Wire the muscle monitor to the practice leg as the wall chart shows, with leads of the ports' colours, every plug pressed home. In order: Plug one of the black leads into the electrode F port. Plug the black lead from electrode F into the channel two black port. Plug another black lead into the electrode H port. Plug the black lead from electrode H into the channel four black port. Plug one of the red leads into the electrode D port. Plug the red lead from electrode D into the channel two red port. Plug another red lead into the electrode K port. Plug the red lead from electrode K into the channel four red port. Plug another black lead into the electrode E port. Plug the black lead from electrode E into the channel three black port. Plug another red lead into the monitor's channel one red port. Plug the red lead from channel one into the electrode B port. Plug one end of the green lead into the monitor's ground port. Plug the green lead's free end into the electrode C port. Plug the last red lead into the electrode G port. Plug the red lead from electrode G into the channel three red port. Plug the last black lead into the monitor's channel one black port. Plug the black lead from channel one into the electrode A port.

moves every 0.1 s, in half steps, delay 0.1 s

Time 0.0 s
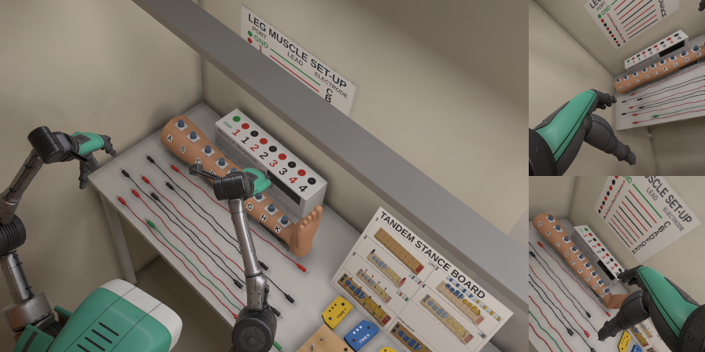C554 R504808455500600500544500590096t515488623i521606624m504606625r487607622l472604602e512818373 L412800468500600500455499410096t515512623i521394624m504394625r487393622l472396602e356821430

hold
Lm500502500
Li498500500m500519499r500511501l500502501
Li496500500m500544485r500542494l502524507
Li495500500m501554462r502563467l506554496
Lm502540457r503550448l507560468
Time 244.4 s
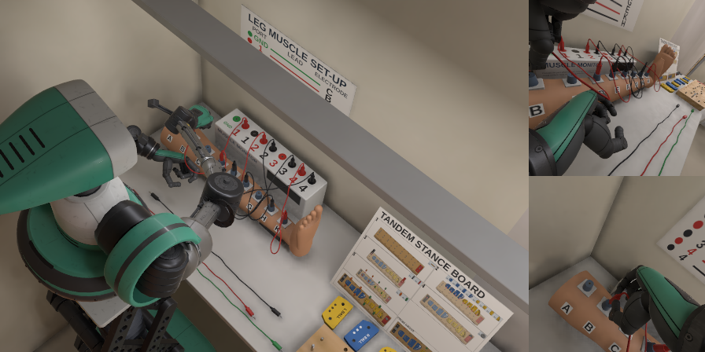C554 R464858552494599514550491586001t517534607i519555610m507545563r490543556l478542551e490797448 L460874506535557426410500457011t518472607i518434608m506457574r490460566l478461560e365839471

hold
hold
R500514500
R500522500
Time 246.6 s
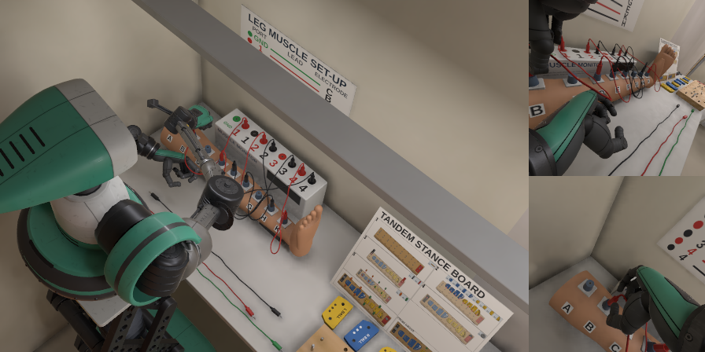C554 R464857552494599514550491586013t517527607i517567608m506543572r490540565l479539559e490799447 L459874507535557426410500457011t518472607i518434608m506457574r490460566l478461560e365838471

R512412455500494504500e569466477
R524428434500494504500t500501500e584468460
R534448415498494504500e588480442
R542472402498494504500e586498426
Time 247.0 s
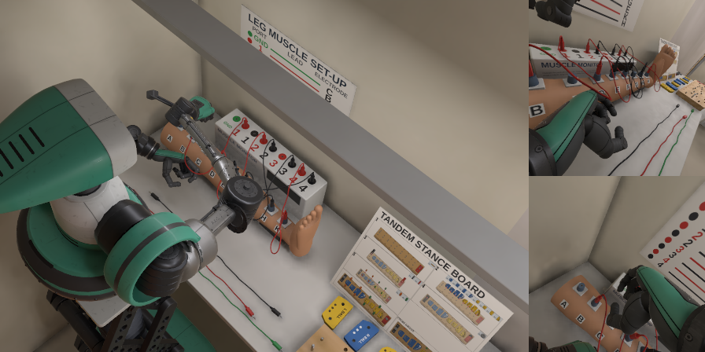C554 R466840543492599514548491587012t517528606i517566608m506544574r490540566l479539560e503793441 L459874507535557426410500457011t518472607i518434608m506457574r490460566l478461560e365838471

R546488396498494504500e579502415
R550506394498496504500e571506406
R552514395498496504500e564506398
R552524397498496504500e554506395
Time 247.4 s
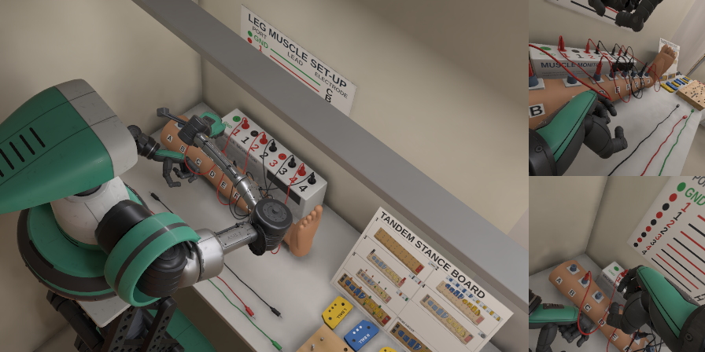C554 R475836523490599514545492589012t518528607i517566608m506544574r490540566l479539560e520793425 L460873507535557426410500457011t518472607i518434608m506457574r490460566l478461560e365838471

R550528398498496504500e545504392
R552532399e537500389
R552534401498498502500e529496386
R549536404498498502500e519492387
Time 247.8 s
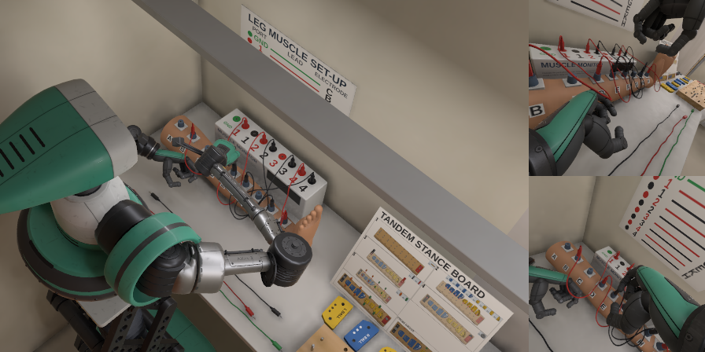C554 R485841502488598513543493590012t518528607i517566608m506544574r490540566l479539560e529794403 L460874507535557426410500457011t518472607i518434608m506457574r490460566l478461560e365839471

R545536412e510490396
R535528433
R522520458
R510508481
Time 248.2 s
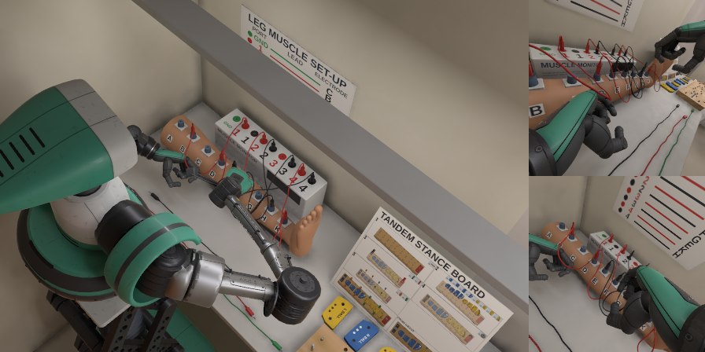C554 R494848485487598513542494590012t518528607i517566608m506544574r490540566l479539560e532792382 L460874506535557426410500457011t518472607i518434608m506457574r490460566l478461560e365839471

R503504494
hold
hold
B500499500
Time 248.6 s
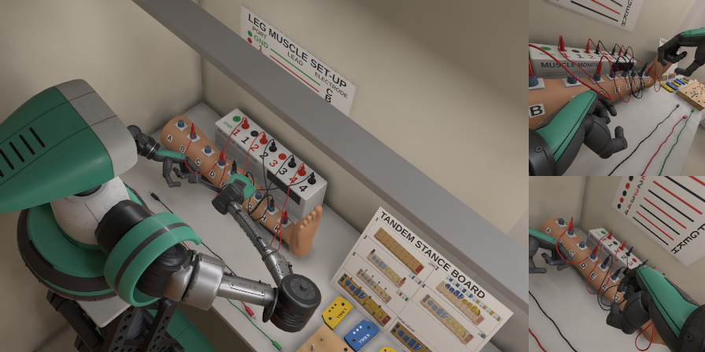C554 R495849482487598512542495590012t518528607i517566608m506544574r490540566l479539560e532792379 L460874507535557426410500457011t518472607i518434608m506457574r490460566l478461560e365839471

B500492500
B499480500
B499468501
B499461501
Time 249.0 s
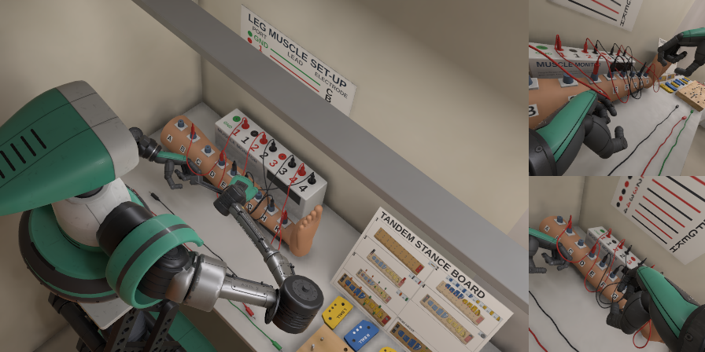C554 R498849480487599511542495590012t518528607i517566608m506544574r490540566l479539560e534792376 L462874504536556425410500457011t518472607i518434608m506457574r490460566l478461560e368839469

B499462500
B499470500
B500483500
hold
